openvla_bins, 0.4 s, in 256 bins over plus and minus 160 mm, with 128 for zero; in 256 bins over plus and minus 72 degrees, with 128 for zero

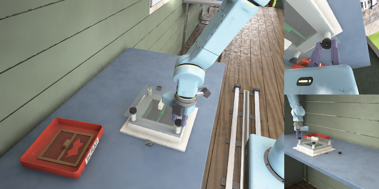R 134 93 706, 0 82 58, 72 40 -57, 25. Base. Camera 585, 0 -81 -58

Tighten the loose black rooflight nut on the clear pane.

120 129 126 128 201 180 1 128 128 128
